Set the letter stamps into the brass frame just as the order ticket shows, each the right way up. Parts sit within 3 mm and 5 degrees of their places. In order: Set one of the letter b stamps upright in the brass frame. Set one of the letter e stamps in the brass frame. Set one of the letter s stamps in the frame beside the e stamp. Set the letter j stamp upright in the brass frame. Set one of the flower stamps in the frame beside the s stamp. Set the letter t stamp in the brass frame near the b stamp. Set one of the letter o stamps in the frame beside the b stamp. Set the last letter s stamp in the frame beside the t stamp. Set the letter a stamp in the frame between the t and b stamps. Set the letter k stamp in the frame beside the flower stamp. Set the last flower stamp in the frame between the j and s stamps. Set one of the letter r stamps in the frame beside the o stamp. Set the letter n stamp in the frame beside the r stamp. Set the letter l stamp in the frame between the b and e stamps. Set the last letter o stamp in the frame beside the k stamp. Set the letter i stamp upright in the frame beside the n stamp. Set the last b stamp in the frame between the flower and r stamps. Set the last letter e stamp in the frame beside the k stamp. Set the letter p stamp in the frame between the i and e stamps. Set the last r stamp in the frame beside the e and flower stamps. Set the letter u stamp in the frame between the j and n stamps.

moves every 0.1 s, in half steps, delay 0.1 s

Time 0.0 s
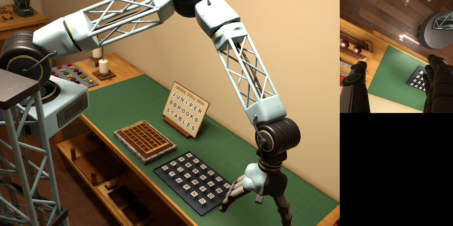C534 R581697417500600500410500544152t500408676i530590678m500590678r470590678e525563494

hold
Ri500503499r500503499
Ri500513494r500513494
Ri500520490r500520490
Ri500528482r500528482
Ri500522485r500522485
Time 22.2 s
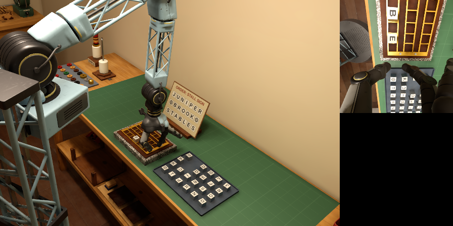C534 R509748546503600503579495561028t500473676i530625657m500525678r470625657e505564540

R593502413500498500500
R592502415
R592506415
R593512413
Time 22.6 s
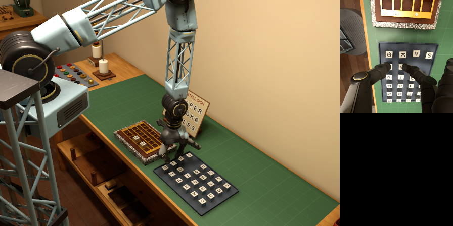C534 R529749528503600503578496562028t500473676i530625657m500525678r470625657e518565519

R593518413498500499500
R592522415
R584524424
R570524433
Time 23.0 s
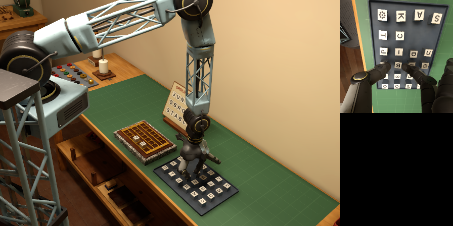C534 R549754509503600502578496563028t500473676i530625657m500525678r470625657e527571500

R550520453
R529514476
R510508492
R503502497
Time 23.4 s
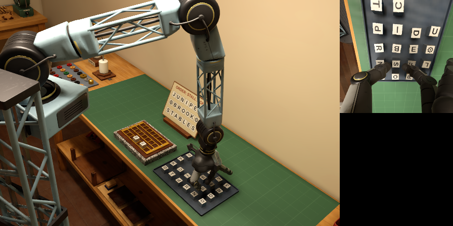C534 R556757502503600502578496562028t500473676i530625657m500525678r470625657e530575492

hold
hold
hold
hold
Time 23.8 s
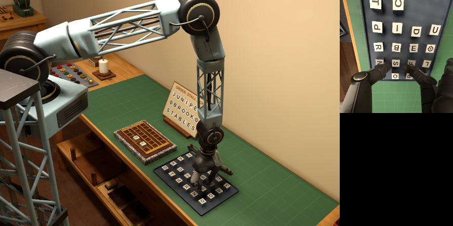C534 R556757502503600502578496562028t500473676i530625657m500525678r470625657e530575492

R498514499
R498528499500498500500
R498530499
R500520500
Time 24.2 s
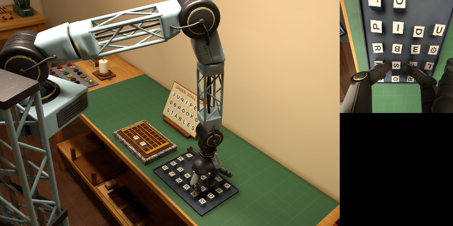C534 R556762502503600502577496563026t500474676i530625657m500523678r470625657e531579492

R500512500m500501500
hold
Rm500504501
Rm500505502
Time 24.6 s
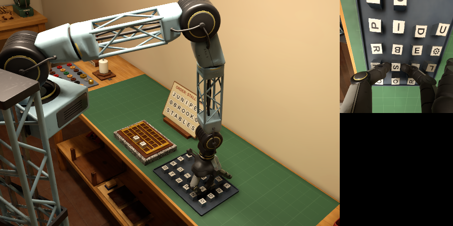C534 R556763502503600503577496563024t500474676i530625657m500521677r470625657e531581492

Rt500499500m500506502
hold
hold
Rt500501500m500501501
Rt500505500m500496500
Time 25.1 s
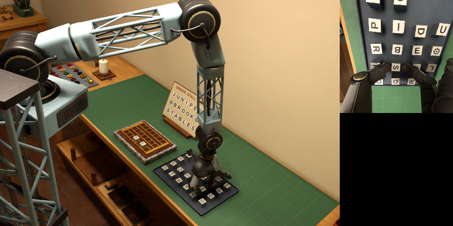C534 R556763502503600503577496563026t500474676i530625657m500524678r470625657e531581492

Rm500495500
Rt500505500m500494500
Rt500501500m500497499
Rt500502499i500497502m500495498r500497502
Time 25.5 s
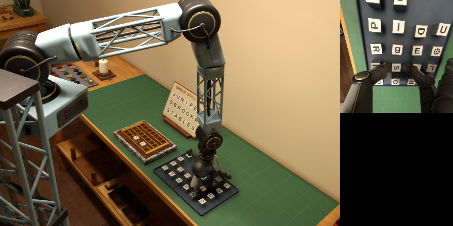C534 R556763502503600502577496563021t500476676i530625657m500521679r470625657e531581493

Ri500495504r500495504
Rt500505498i500493505m500494498r500493505
Ri500492506r500492506
R498490499
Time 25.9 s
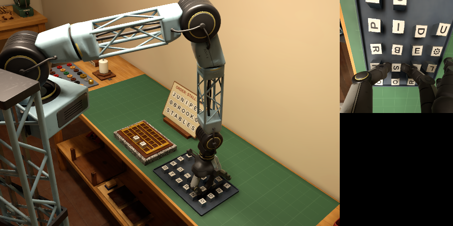C534 R556763502503600502577496563020t500477676i530618662m500520678r470618662e531581493

R498480499t500504499i500495504r500495504
R497464503i500495503r500495504
R491450509
R475442526
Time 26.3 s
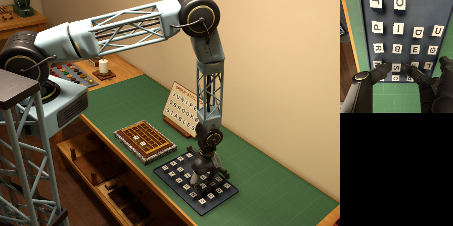C534 R555754504504600503577496563020t500477676i530611667m500520678r470611667e529574493

R452444542
R435454560
R423468572
R415482575
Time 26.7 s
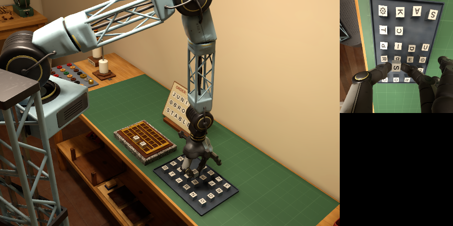C534 R540746517504600503578495563020t500477676i530610667m500520678r470611668e522563505

R414494577
R413500579
R412500581
R413500579
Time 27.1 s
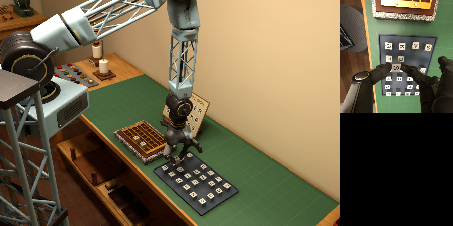C534 R521745534504600503578496563020t500477676i530610667m500520678r470611668e513561525

R413502579
R415504580
R416506578e447506577
R424508569e452508566
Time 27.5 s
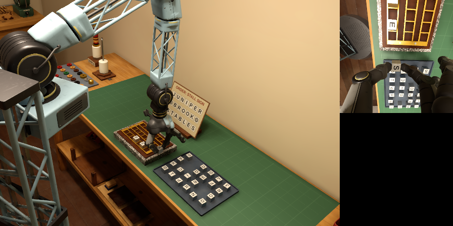C534 R505746549503600503578496563020t500477676i530610667m500520678r470611668e501561544

R439506556e454508556
R459506536
R478504519
hold
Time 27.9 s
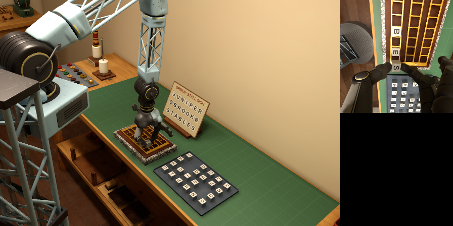C534 R495748558504600502577496563020t500477676i530610667m500520678r470610668e493563553

R500500500
hold
hold
R500512500
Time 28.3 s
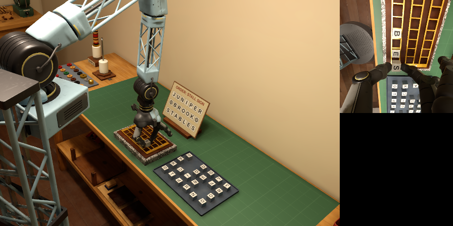C534 R495748558503600503577496563020t500477676i530610667m500520678r470611668e494563553

R498524499500498500500
R498528499
R498524499
R498520499
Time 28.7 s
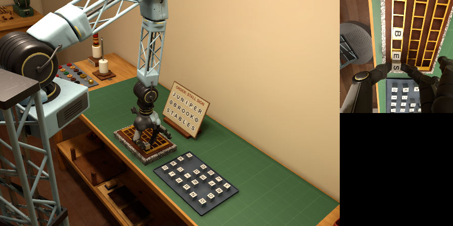C534 R495754558503600502577496564020t500477676i530610667m500520678r470610668e495568554

R500516500
R500510500
R500504500
hold
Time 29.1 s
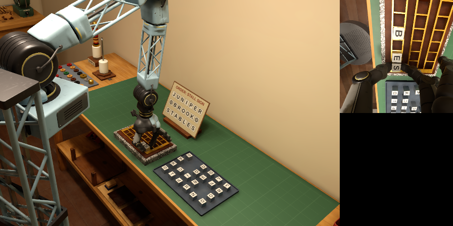C534 R495756558503600503577496564020t500477676i530610667m500520678r470610668e496571555

hold
Rt500502499m500497499
Rt500501500m500499500
Rt500499500m500501500
Rt500499500
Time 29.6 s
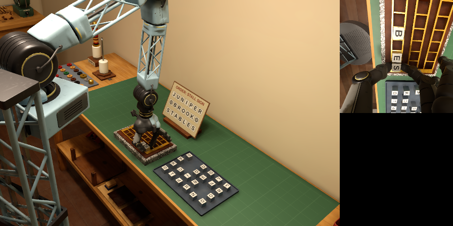C534 R495756558503600503577496564022t500476676i530610667m500521679r470610668e496571554

Rt500498500m500501500
Rm500501500
Rt500497500m500503500
Rt500498500i500502499r500502499
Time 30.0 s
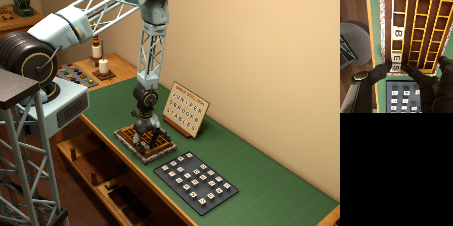C534 R495756558503600503577496564025t500474676i530610667m500522679r470610668e496571554

Rt500499500i500508495r500508494
Ri500509494r500510492
Ri500509493r500510492
Ri500507494r500507494
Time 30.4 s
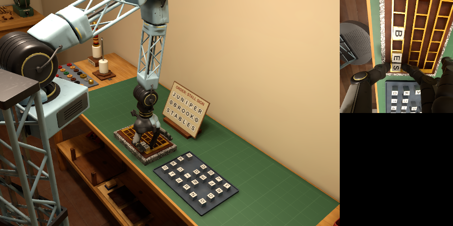C534 R495756558503600503577496564028t500473676i530619662m500524679r470619661e496571554

R500496500i500505496r500505496
R500490500i500504497
R503480499
R509474495
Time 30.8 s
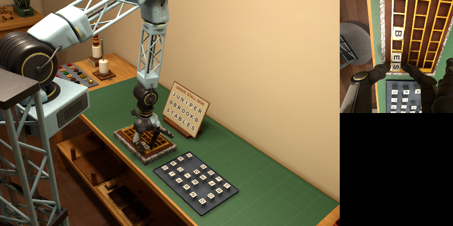C534 R495753558503600503577496564028t500473676i530625657m500525679r470625657e495569554

R525474485
R548478472
R573486457500498500500
R595494447
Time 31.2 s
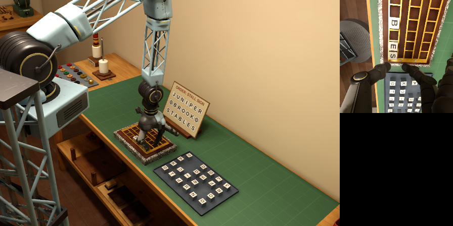C534 R505749552504600503577496564028t500473676i530625657m500525679r470625657e500564546

R604498442502498501500
R607500439502496501500
R608500438
R607500439500498500500
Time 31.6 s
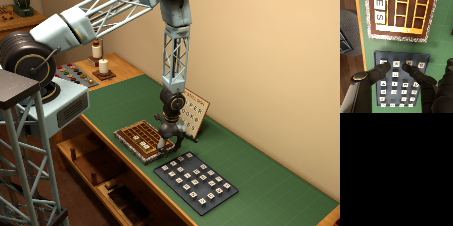C534 R531748538503600503575496566028t500473676i530625657m500525679r470625657e513565528

R605502440
R605502439498498499500
R608506438
R607512439501498498500
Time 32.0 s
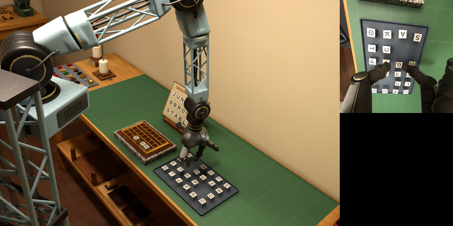C534 R554750524503600502574496567028t500473676i530625657m500525679r470625657e522568512

R605518439501496498500
R605522439
R598522446501498498500
R580522455
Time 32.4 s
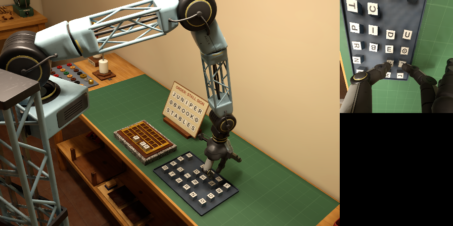C534 R574754513503600503573496569028t500473676i530625657m500525679r470625657e529578497

R557520467501498498500
R533514482
R514508493
R504502500
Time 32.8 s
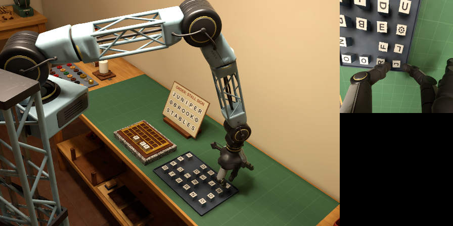C534 R583757508503600503572496569028t500473676i530625657m500525679r470625657e532584491

hold
hold
hold
R500514500500498500500
R498528499
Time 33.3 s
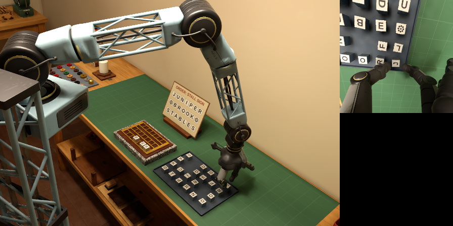C534 R583758508503600503572495570028t500473676i530625657m500525679r470625657e532585491

R498530499
R500520500
R498512499
hold
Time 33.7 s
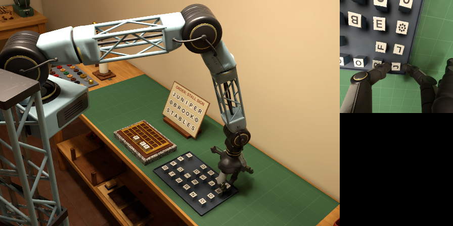C534 R582763508503600503571496570028t500474676i530625657m500525679r470625657e533589491

hold
hold
Rt500503500m500496500
Rt500505500m500494500
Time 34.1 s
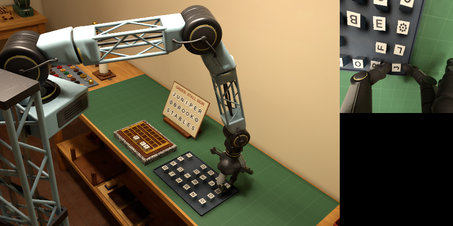C534 R582763508503600503571496570027t500474676i530625657m500524678r470625657e533589491

Rt500505500
Rt500501500m500498499
Rt500502499i500496503m500495498r500497502
Ri500493506r500495504
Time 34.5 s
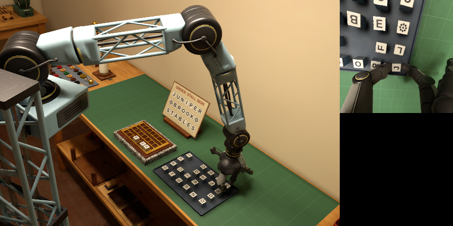C534 R582763508503600503571496570022t500476676i530625657m500521679r470624657e533589491

Rt500504498i500493506m500494498r500493506
Rt500504499i500493506r500493506
R500496500i500493505r500492506
R500486500i500496503r500495503
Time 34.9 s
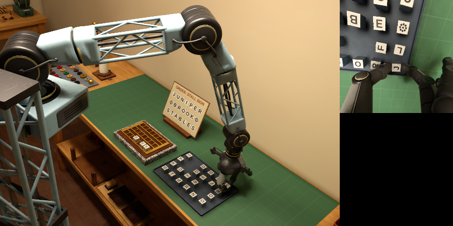C534 R582763508503600503571496570020t500477676i530616665m500521678r470616664e533589491

R499472502500498500500
R495456506500494500500i500497502r500498502
R483446518500484500500
R462444540500466500500
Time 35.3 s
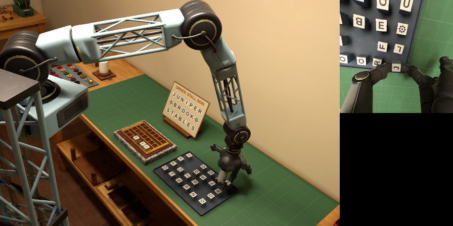C534 R581754510503600503567495574020t500477676i530612667m500521678r470613667e531581491

R440450563499446502500r500500499
R423460581499430502500r500503498
R414474590500420500500r500502498
R408490594500416500500r500498501
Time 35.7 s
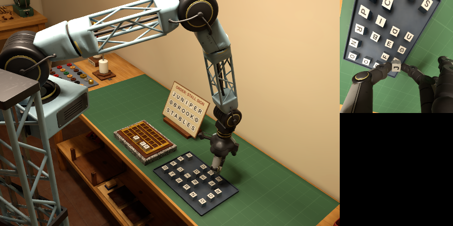C534 R565746526501600504523495597020t500477676i530611668m500521678r470614666e527570499

R407498596499416502500r500499500
R409500597499416502500r500498501
R410500595500416500500
R407500596502418501500
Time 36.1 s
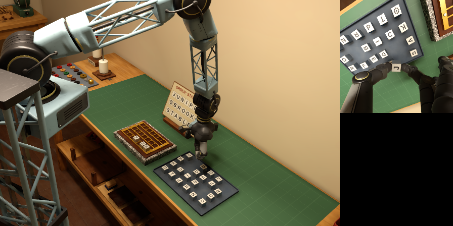C534 R548746544499600504468496595020t500477676i530611668m500521678r470612667e521568513

R407498596501418503500
R410498595499418502500
R410500595500416500500
R407500596502416501500
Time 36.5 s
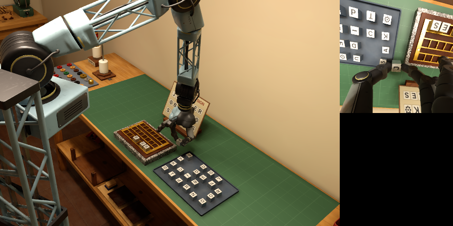C534 R525746568496600502413496550020t500477676i530611668m500521678r470611667e515568527

R407500596502418501500
R408502594502418501500
R407504596500418500500
R410504595500418500500
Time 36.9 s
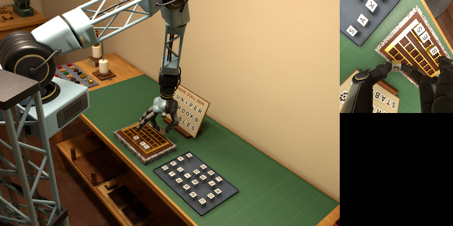C534 R505746588496600499401495489020t500477676i530611668m500521678r470611667e509572540

R415504589502422501500
R426506574502434501500
R445506558502450501500
R466506535502472501500
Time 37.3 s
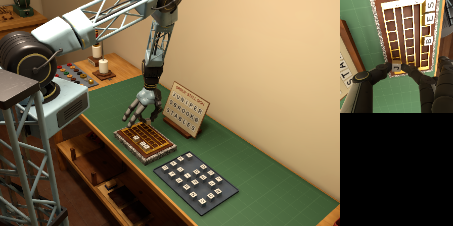C534 R490747604496600497417495445020t500477676i530611668m500521678r470611667e504579549

R486502516502488501500
hold
hold
R501512498499500497500
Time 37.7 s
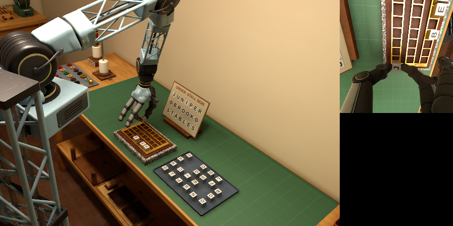C534 R487748607496600498422495437020t500477676i530611668m500521678r470611667e504580550

R501524498
R500528500499500497500
R503522499
R501520498
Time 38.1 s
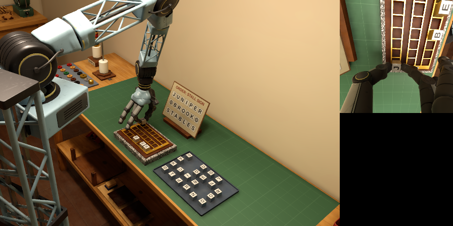C534 R488753607498600497422496437020t500477676i530611668m500521678r470611667e502583553

R498518499
R498510499
R500502500
hold
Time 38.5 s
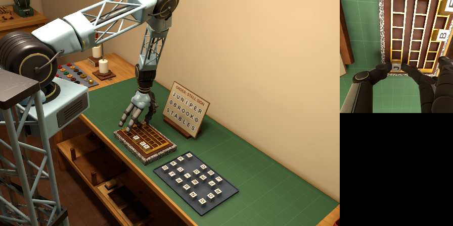C534 R487756607498600497422496437020t500477676i530611668m500521678r470611667e502585554

hold
Rt500502499m500497499
Rt500499500m500499500
Rm500501500
Rt500499500m500501500
Rt500499500m500501500
Rt500498500m500502500
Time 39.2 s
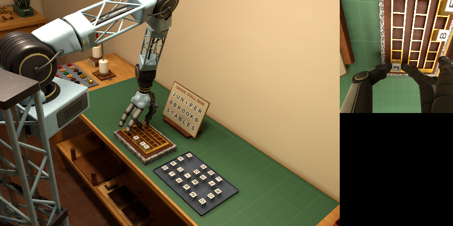C534 R487756607498600497422496437025t500475676i530611668m500523678r470611667e502585554

Rt500497500m500503500
Rt500498500i500502499r500502499
Ri500508495r500507495
Ri500510492r500510493
Ri500509492r500510492
Ri500507494r500507494
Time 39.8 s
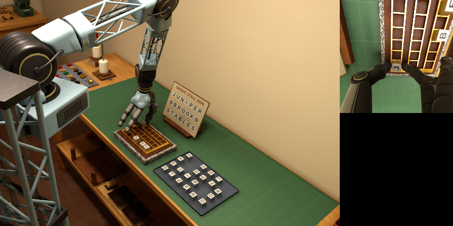C534 R487756607498600497422496437028t500473676i530619661m500525679r470621660e502585554

R500496500i500505496r500503497
R500490500r500505496
R500482496i500501499r500505496
R502474490
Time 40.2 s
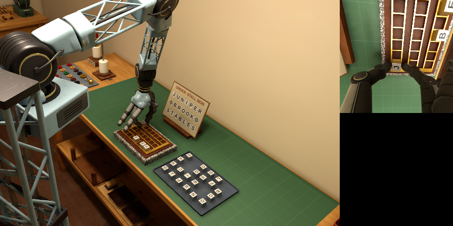C534 R488753606498600497422496437028t500473676i530624657m500525679r470624658e502583554

R511472472
R523476445
R533486414
R544494390499502502500
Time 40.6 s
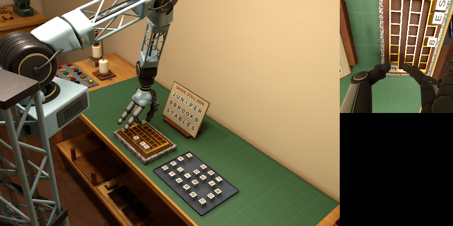C534 R492749595498600497422497437028t500473676i530624657m500525679r470623658e504575548

R546500380499504502500r500502498
R548502377
R546506376500502500500
R549512375500504500500
